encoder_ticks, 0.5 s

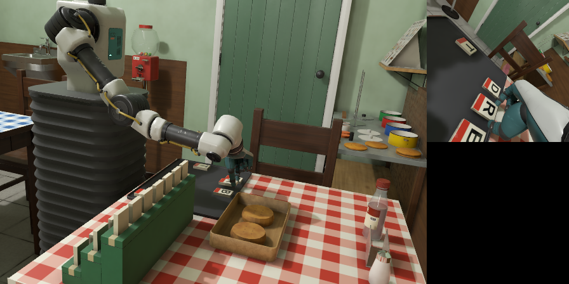R joints 45 6 41 -136 82 78, 586 -85 34, 13 3 -99, 0 100 3, 19, tips 15 21 124, 16 66 126, 6 43 69, -10 40 61, -21 40 55. Torso joints 340. Base. Camera 853 -1178 498, -29 91 -29, 94 33 7
2565,2114,2514,496,2982,2936,19,15,21,124,16,66,126,6,43,69,-10,40,61,-21,40,55,340,0,0,2048

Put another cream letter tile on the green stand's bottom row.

2377,2249,2888,682,3017,2904,4,16,40,120,18,49,120,6,44,63,-10,41,57,-21,41,51,340,0,0,2048
